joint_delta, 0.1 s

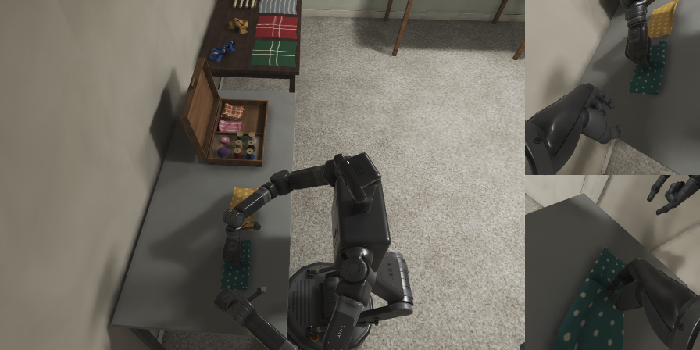R joints 56 14 -60 79 74 -71 -39, 473 46 828, -1 -1 -100, 2 100 -1, 0, tips 13 42 122, 16 54 124, 7 45 62, -10 43 55, -22 42 51. L joints 66 70 -62 109 89 -59 -10, 460 279 951, -1 -1 -100, -71 71 0, 22, tips 15 -21 124, 15 -73 125, 6 -43 74, -10 -40 66, -21 -39 60. Torso joints 290. Base. Camera 286 742 2336, 6 -62 -78, -100 -7 -2

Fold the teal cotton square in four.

R493499498494497507493500t506521490i504479490m500499500r500500500l500500501 L500500500500500500500501t500501500i499500500m500500500r500500500l500500500 B500500500
